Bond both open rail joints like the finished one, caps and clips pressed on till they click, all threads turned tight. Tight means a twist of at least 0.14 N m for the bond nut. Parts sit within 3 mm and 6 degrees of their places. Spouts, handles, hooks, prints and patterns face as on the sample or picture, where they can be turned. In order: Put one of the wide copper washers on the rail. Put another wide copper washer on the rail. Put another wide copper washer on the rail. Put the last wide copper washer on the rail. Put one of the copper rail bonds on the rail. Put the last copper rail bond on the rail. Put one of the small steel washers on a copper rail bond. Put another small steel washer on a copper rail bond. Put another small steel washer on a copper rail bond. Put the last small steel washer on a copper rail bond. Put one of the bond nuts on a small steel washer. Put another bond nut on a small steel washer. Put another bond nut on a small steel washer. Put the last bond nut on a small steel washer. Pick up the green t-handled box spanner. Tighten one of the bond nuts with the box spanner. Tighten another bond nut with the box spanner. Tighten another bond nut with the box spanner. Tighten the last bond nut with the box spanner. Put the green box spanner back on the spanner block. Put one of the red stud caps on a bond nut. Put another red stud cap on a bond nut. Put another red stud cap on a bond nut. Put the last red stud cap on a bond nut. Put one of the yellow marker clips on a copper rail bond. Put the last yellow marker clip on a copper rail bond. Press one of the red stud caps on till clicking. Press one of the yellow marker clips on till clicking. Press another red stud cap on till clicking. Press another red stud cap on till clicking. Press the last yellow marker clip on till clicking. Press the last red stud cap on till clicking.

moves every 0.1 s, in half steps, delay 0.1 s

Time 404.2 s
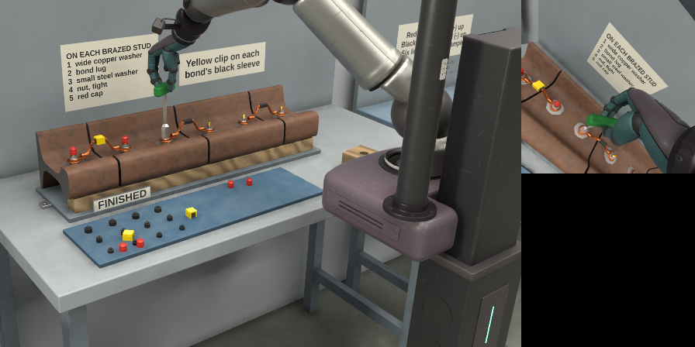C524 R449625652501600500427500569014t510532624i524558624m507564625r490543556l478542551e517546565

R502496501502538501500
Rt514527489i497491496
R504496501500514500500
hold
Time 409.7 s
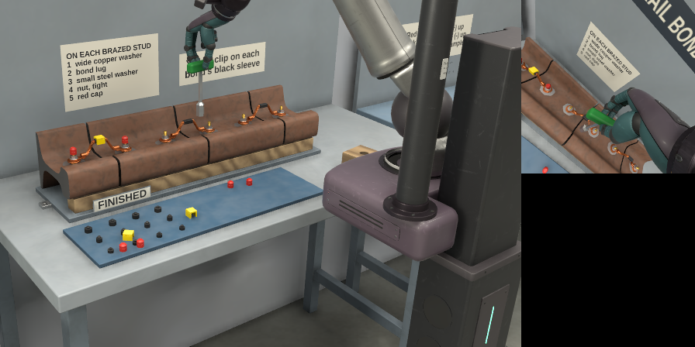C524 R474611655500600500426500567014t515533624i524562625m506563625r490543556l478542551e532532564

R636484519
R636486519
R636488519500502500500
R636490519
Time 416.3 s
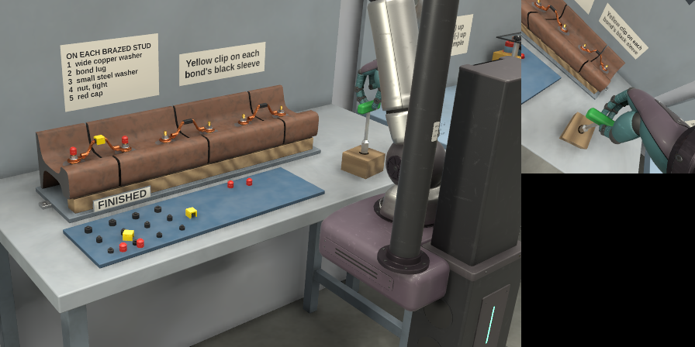C524 R577638671500600500429500571015t515532625i524562625m506562625r490543556l478542551e562548584

Rt502523491
Rt502524491i498488496
Rm500488495
Rt503525491
hold
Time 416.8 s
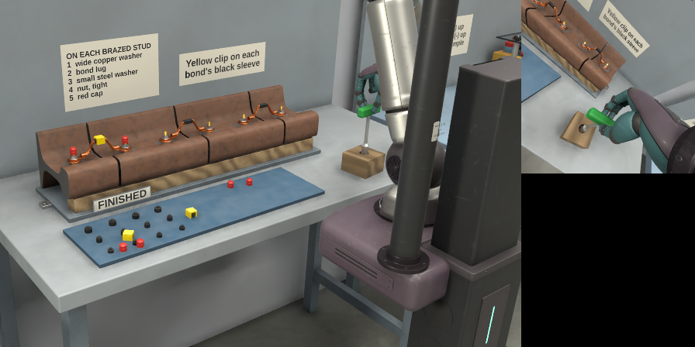C524 R578640671500600500430500571014t515533625i523562625m506562625r490543556l478542551e562549585

R501510498
R501522498
R501534498
R502538499t502523491
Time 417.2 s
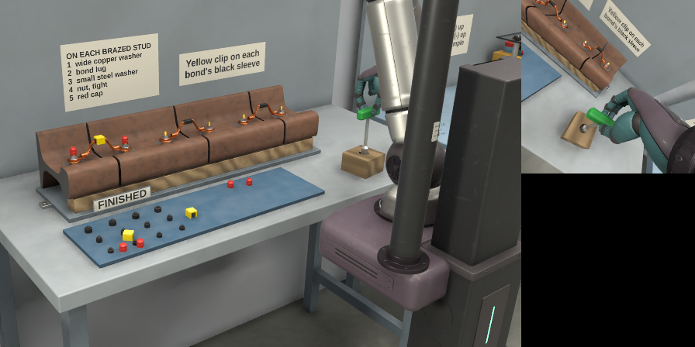C524 R577643671500600500430500571014t516533625i523562625m506562625r490543556l478542551e562549586

R502534499
R503526497
hold
hold
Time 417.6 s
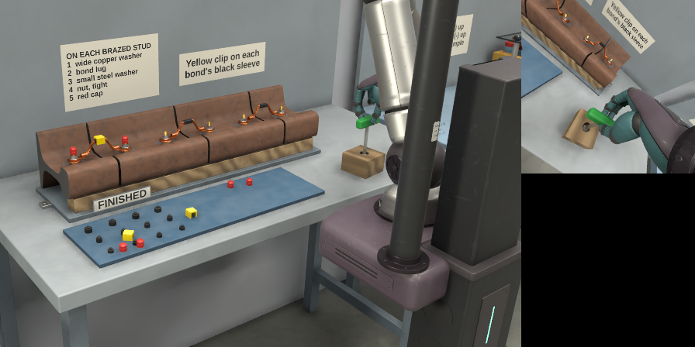C524 R578648671500600500430500571014t516533625i523562625m506562625r490543556l478542551e561551589

R501500498
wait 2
Rt501512496i499494498m500494497
Rt500499500i500499500m500499500
Rt500498500i500502500m500502500
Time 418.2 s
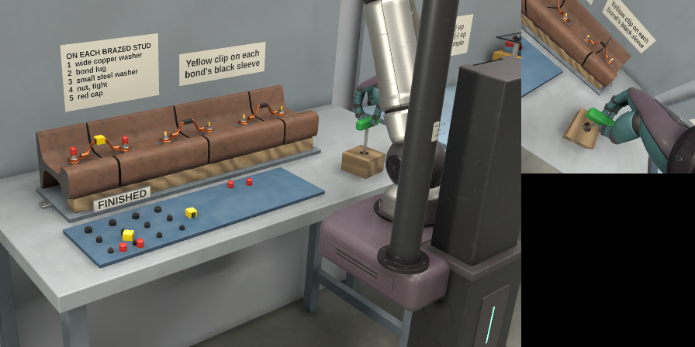C524 R577649671500600500430500571015t515532625i523562625m506562625r490543556l478542551e561551590

Rt500497500i500505500m500504500
Rt500490500i500511500m500511500r500499502l500499501
Rt500488499i500511500m500511500r501496503l500500503
Rt500491500i500507500r500499505l500499503
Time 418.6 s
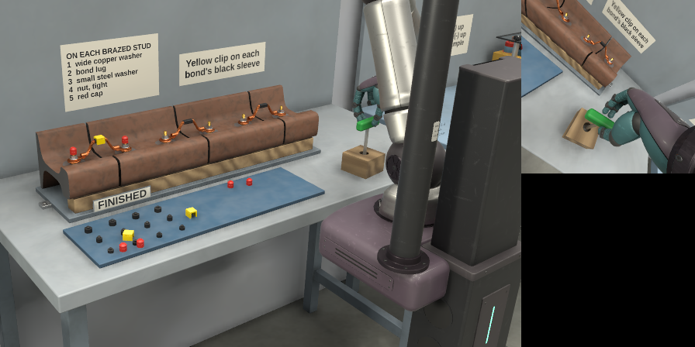C524 R577649671500600500430500571030t515525625i523570625m506570625r490542557l478541552e561551589

Rt500497500m500502500r500499503l501498506
Rr500501505
Rl500500503
Rr500501503l500500502
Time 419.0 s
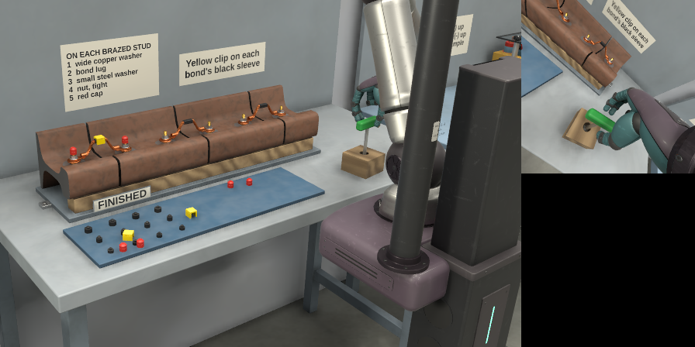C524 R577649671500600500430500571040t515519625i523574625m506574625r490541562l478539558e561551589

Rr500500502
hold
hold
R502492499r500499501
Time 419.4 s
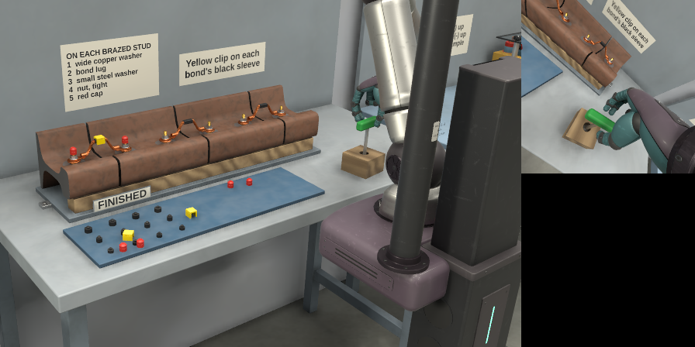C524 R577649671500600500430500571040t515519625i523574625m506574625r490541565l478539559e561551589

R502482499
R501466498
R501450498e501490475
R501446498
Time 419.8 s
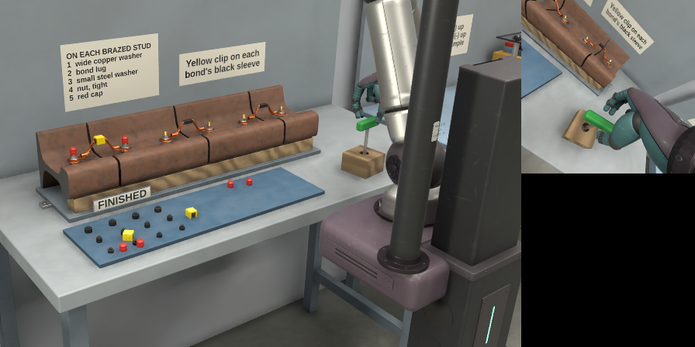C524 R578645671500600500430500571040t515519625i523574625m506574625r490540566l478539559e562550588

R501450498
R501464498
hold
R502492499
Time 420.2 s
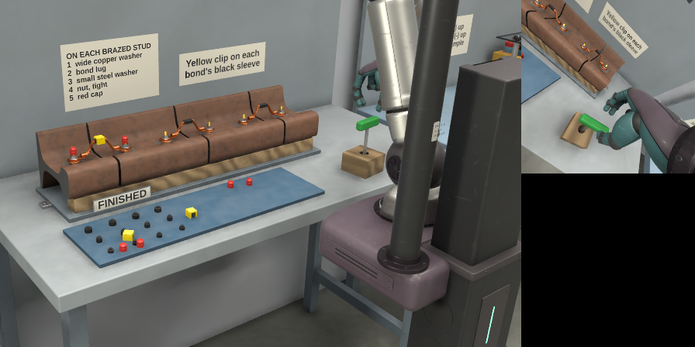C524 R577638671500600500430500571040t515519625i523574625m506574625r490540566l478539559e562548584

hold
hold
hold
hold
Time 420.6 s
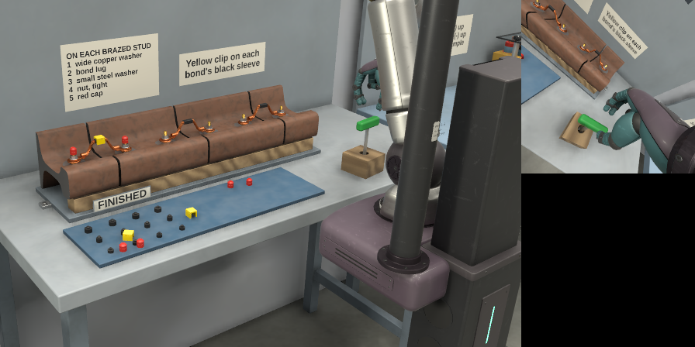C524 R578637671500600500430500571040t515519625i523574625m506574625r490540566l478539559e562548584

hold
hold
Rt500497500i500505501m500496498
Rt499487501i497515502m499483487
Rt500477500i495524500m499471467
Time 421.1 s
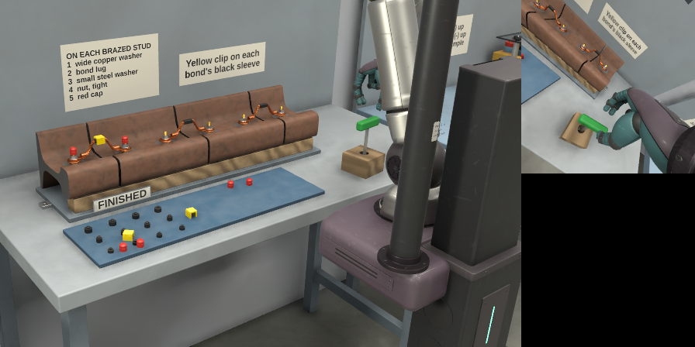C524 R578637671500600500430500571041t515519625i523576625m506573625r490540566l478539559e562548584

Rt500474498i493524497m500476458
Rt500481497i494516496m501488465
Ri497508498
Rt500496499m500500493
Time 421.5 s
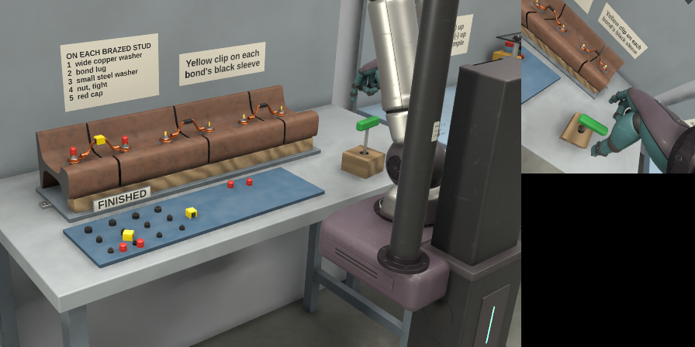C524 R578637671500600500430500571066t515492624i516603624m506544581r490540566l478539559e562548584

hold
hold
hold
R486492492t500504501i499497501
R466486482t500517502i499488502
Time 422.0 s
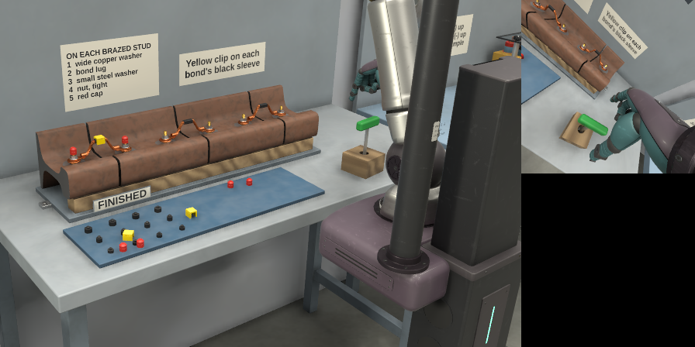C524 R578637671500600500430500571072t515488623i516606624m506544575r490540566l478539559e562548584

R434480467
R410480456t500513500i500487500
R392480449t500510500i500490500
R385482445t500512500i500489500
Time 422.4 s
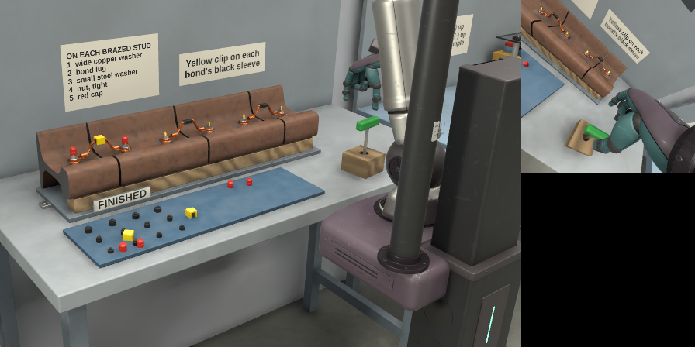C524 R569635667501600500430500571049t515504625i515593626m506544575r490540566l478539559e564545575

R381484442t500514500i500488500
R381486444t500511500i500489500
R379488443t500509500i500488500
R379490443t500500499i500497500
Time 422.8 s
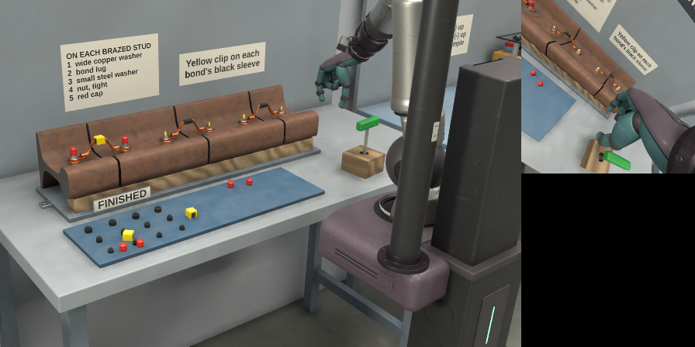C524 R549632658501600500430500571027t515519625i515578626m506544575r490540566l478539559e572542562

R379490443t501512497i502485497m500500498r500500498l501500499
R379490443t500503500i500495500m501500500r500500501l501500500
R379492443m500500501r500500501
R381494444t500503500i500496500m500500501r500500501
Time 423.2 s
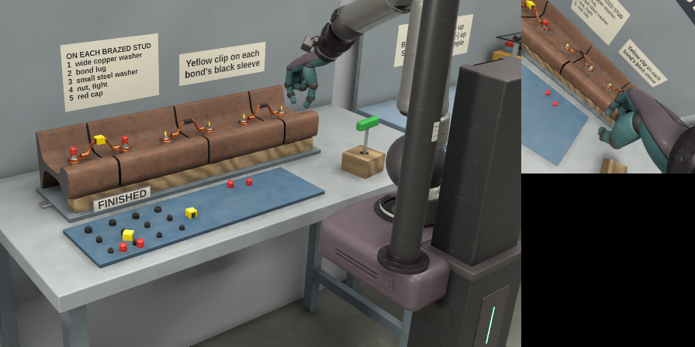C524 R529631649501600500430501571012t515527623i516566624m506543573r490540565l479539559e579542557

R385498445t500499500i500501500
R396502450t500499500
R422512461
R451520476e465502499
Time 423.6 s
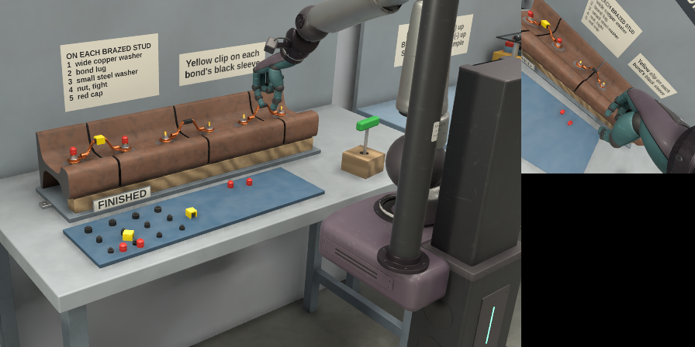C524 R509631640501600500430500571014t515526624i516567625m506543574r490540566l479539559e577542557

R479518488e476502497
hold
hold
hold
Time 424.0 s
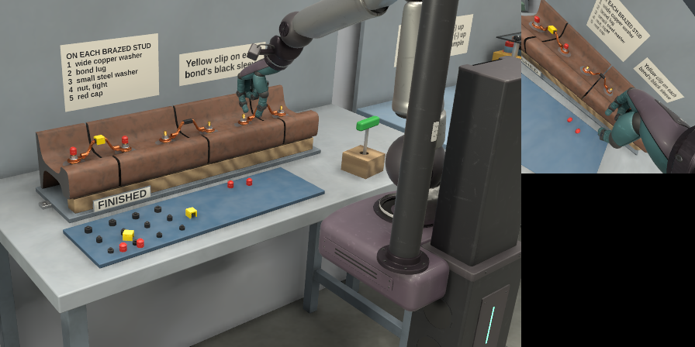C524 R502633637501600500430500571015t515525624i515568625m506543574r490540566l479539559e573542557

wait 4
R504498501
hold
hold
hold
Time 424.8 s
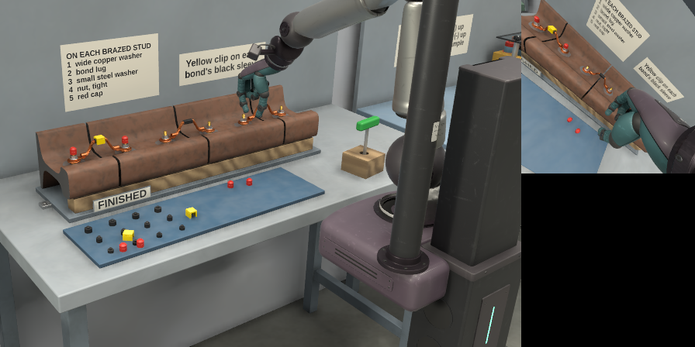C524 R503633637500600500430500571015t515525624i515568625m506543574r490540566l479539559e573542557

R502500501
R502506501e498508499
R502520501e498520499
R502536499e500536500
R502552499e498548499
R502564499e494554500
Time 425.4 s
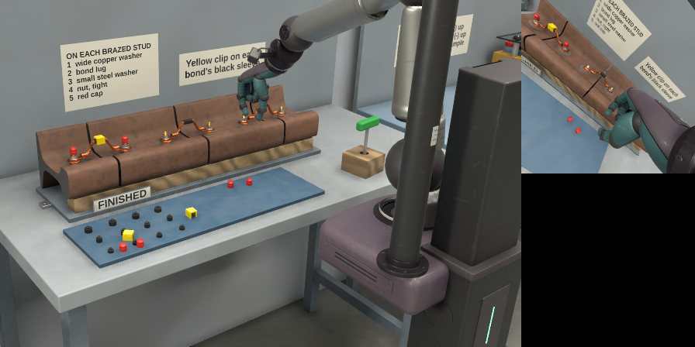C524 R503636637500600500430500571015t515525624i515568625m506543574r490540566l479539559e572545557

R502562501e494556500
R502560501e496556501
R502556501e500556500
R502556499e500556500
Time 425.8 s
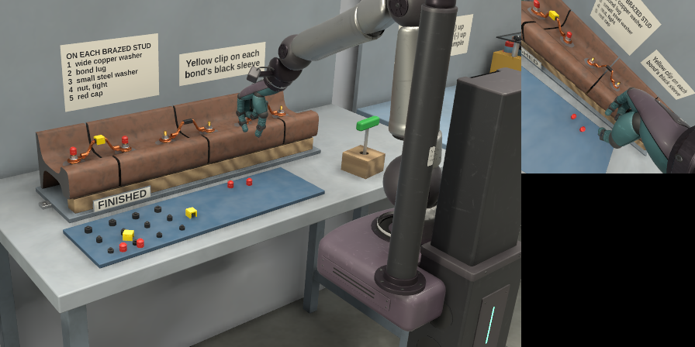C524 R503647637500600500430500571015t515525624i515568625m506543574r490540566l479539559e571554557

R502554499e500554500
R502550499e502552501
R502550501e500552500
R502550501e500552500
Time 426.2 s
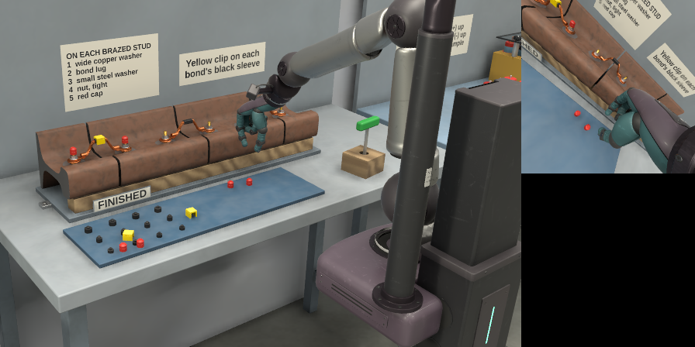C524 R503656637500600500430500571015t515525624i515568625m506543574r490540566l479539559e571563557

R502550501e500552500
R502544499e504552499
R502534499e511548499
Re509532498
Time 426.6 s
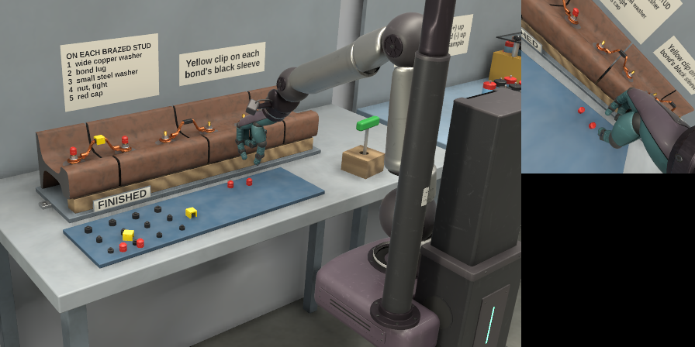C524 R503665637500600500430500571015t515525624i515568625m506543574r490540566l479539559e571572557

hold
hold
R502500501
hold
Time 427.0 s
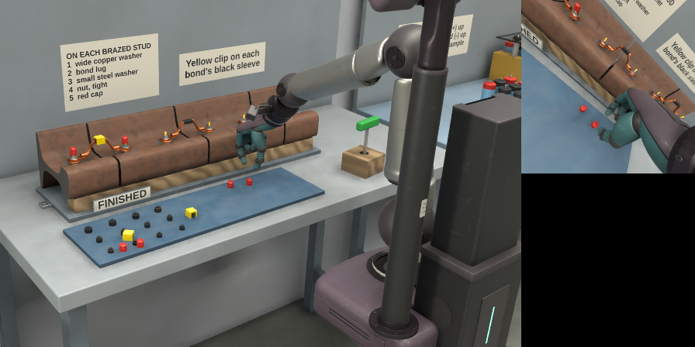C524 R503667637500600500430500571015t515525624i515568625m506543574r490540566l479539559e573576557

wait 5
R502516499
R502534499499500502500
R502548499
R502552499
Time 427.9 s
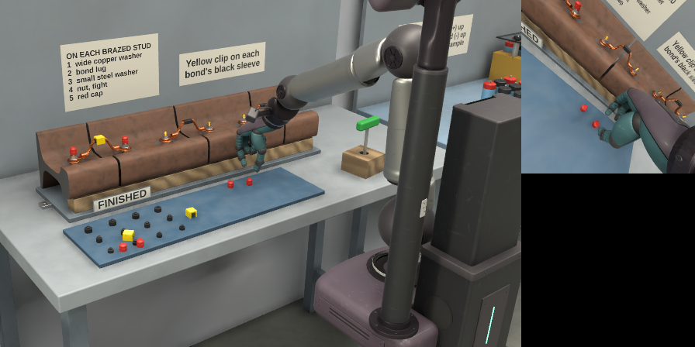C524 R503669637500600500430500571015t515525624i515568625m506543574r490540566l479539559e571576557

R502546499
R502536499
R502520499
hold
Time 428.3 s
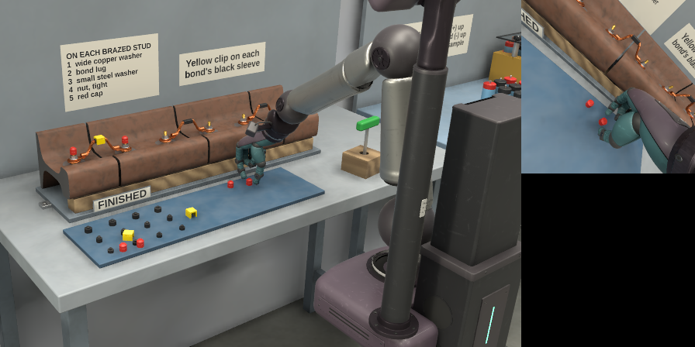C524 R503677637500600500430500571015t515525624i515568625m506543574r490540566l479539559e566577559

R502502499
hold
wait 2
Rt500504500i500495500
hold
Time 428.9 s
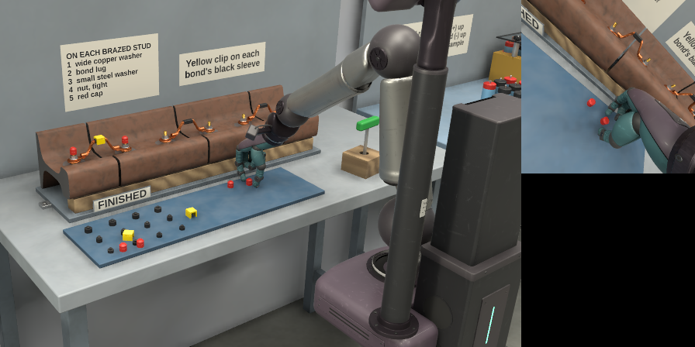C524 R503678637500600500430500571015t515525624i515568625m506543574r490540566l479539559e566577559

Rt500504500i500495500
Rt500504500i500494499
Ri500493499
Rt500503500
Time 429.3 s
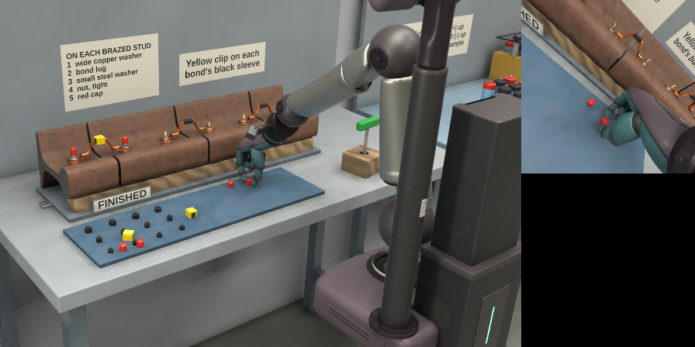C524 R503678637500600500430500571008t515531624i515563625m506543574r490540566l479539559e566577559

Rt500503500i501496500
Rt500503500i501496500
Rt500499500i500499500
Rt500504499i500495498m500500499r500500499
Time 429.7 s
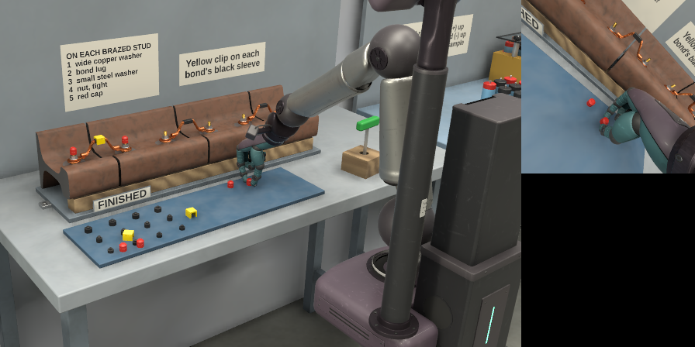C524 R503678637500600500430500571004t515533624i516560626m506543574r490540566l479539559e566577559

Rt501506498i501493497m500500497r500500497l500500497
hold
Rt501507498m500500497r500500497
Rm500500497r500500497l501501498
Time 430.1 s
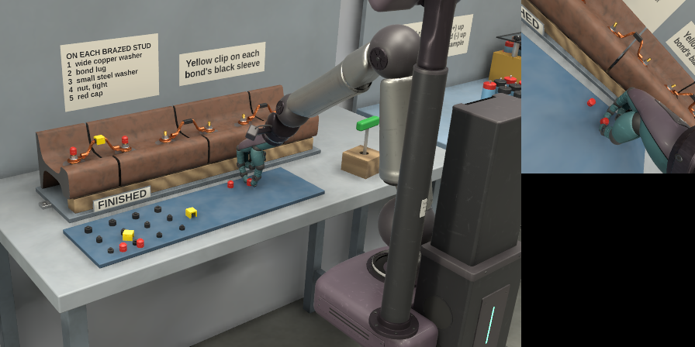C524 R503678637500600500430500571003t515533624i516559625m506543572r490540563l479539557e566577559

Rm500500497r500500497l501501498
Ri501495499m500500497r500500497l500501498
hold
Rm500500497r500501498l500500498
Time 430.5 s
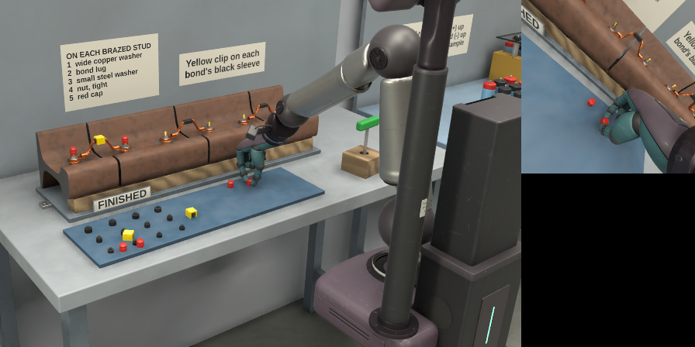C524 R503678637500600500430500571003t515533624i516559625m506544568r491540560l479540554e566577559

R502498501
R500492500
R500480500m500501498r499501499l500501499
R500458500500496500500
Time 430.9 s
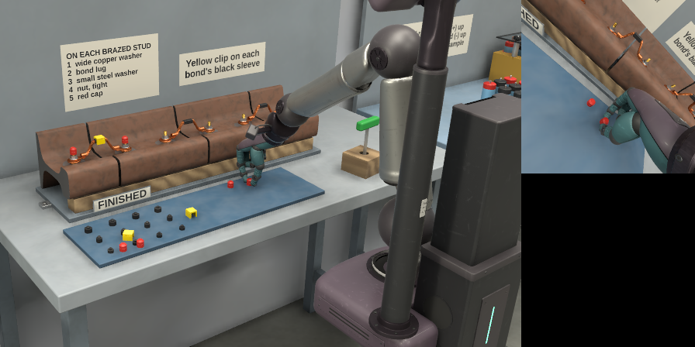C524 R503678637500600500430500571003t515533624i516559625m506544566r491541558l479540553e566577559

R496436501500492500500
R484410506500486500500
R468394510500482500500
R448390516500480500500
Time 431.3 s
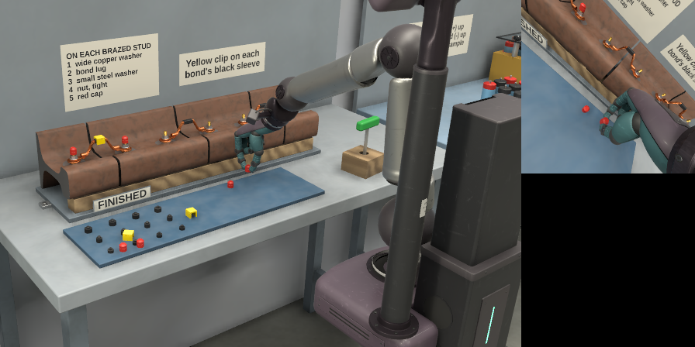C524 R501667637500600500426500568004t515533624i516559625m507545564r490542558l478541552e570576558

R428396519500480500500
R410410525500480500500
R397424527500480500500
R388442531499478502500e398526530
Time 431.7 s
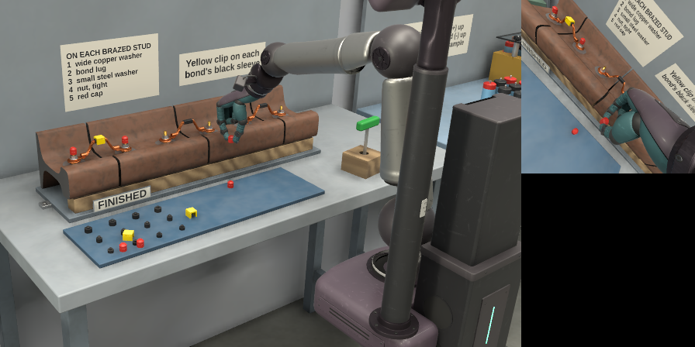C524 R488650641500600500419500559004t515533624i516559625m507545564r490542558l478541552e567576559

R381456533499478502500
R376470534499478502500
R376482536501480502500
R383500534501480502500
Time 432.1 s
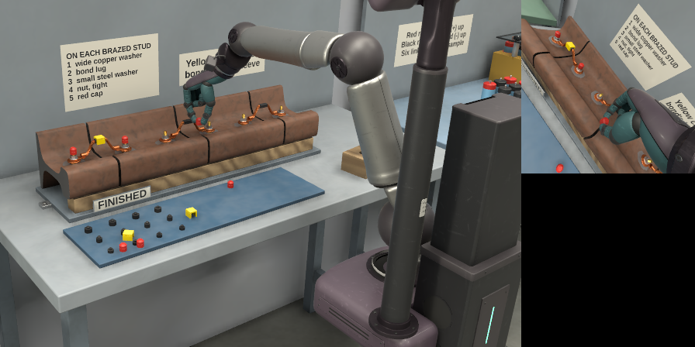C524 R468643646500600500412500548004t515533624i516559625m507545564r490542558l478541552e549582565

R394514530501482502500
R423528522499486502500
R455534512
R482526505499496502500
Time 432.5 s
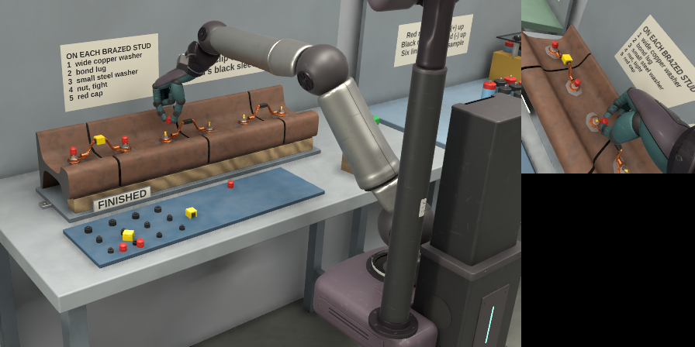C524 R451646651500600500408500539003t515533624i516559625m507545564r490542558l478541552e535590575

hold
hold
hold
hold
hold
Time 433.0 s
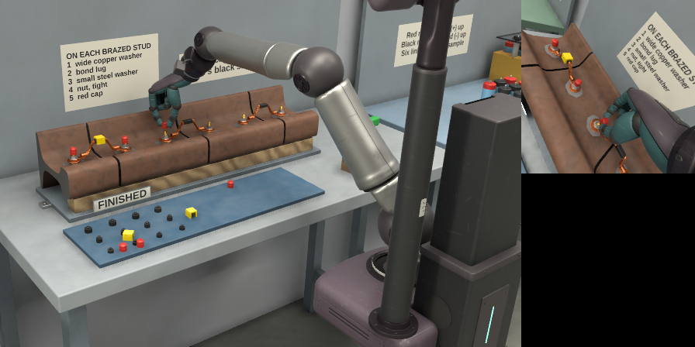C524 R450648651499600500408500538003t515533624i516559625m507545564r490542558l478541552e533592577

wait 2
R504508501
R503516503501500498500
R503522503
R503520503
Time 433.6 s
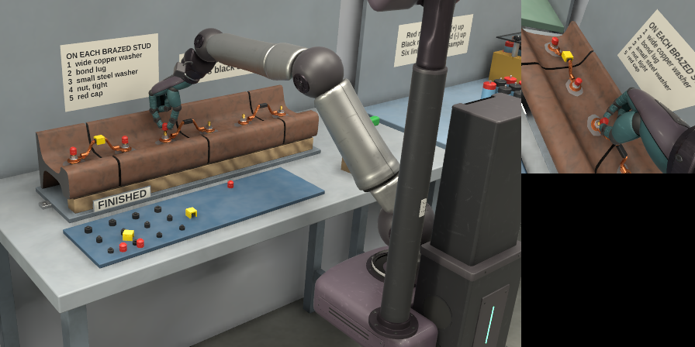C524 R450650652500600500408500538003t515533624i516559625m507545564r490542558l478541552e533592577

hold
Rt502506498i500494498r500501499
hold
hold
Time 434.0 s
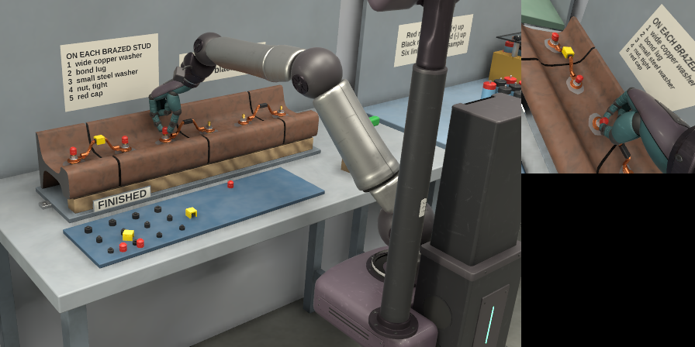C524 R450652652500600500408500538003t516534624i516559625m507545564r490542557l478541552e533593577

Rt500503499i501497499
Rt499500500i501500500r500499500
Rt499498500i500502500
Rt499496500i499504500
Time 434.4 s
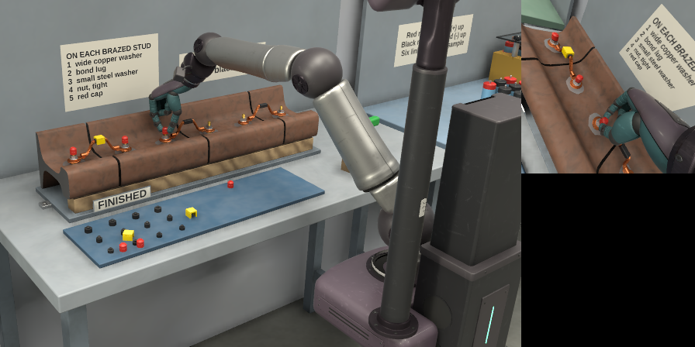C524 R450652652500600500408500538005t517533624i516560625m507545564r490542557l478541552e533593577

Rt499493500i499508500m500500502r500500502l500499502
Rm500498504l501498503
Rm500499503r500499506l500498505
Rm500498505r500500504
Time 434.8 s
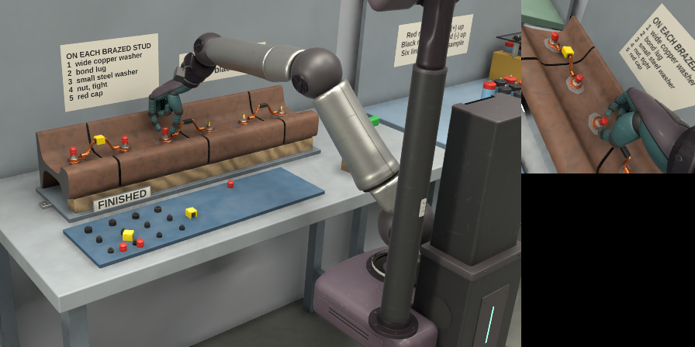C524 R450652652500600500408500538014t516526624i515567625m507544567r490541559l479540554e533593577

Rr500500504l500500503
R502498499m500499504r500500502
Rr500500502l501500502
Rm500501502r500500502
hold
